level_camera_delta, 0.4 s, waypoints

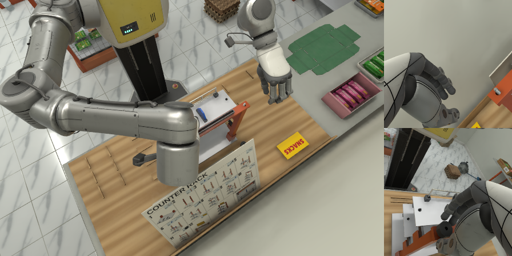R -36 568 198, 2 100 1, 9 -1 100, 32, tips 15 27 134, 26 75 136, 7 75 136, -11 43 72. L 227 549 335, 23 95 -20, -32 27 91, 24, tips 15 -30 134, 25 -70 135, 7 -70 136, -12 -71 132. Base. Camera 1701, -2 92 38, 100 2 0

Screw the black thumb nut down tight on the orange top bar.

R501500501499447502501t500500500i500500500r500500500 L501500501t500500500i500500500m500500500 B500500500
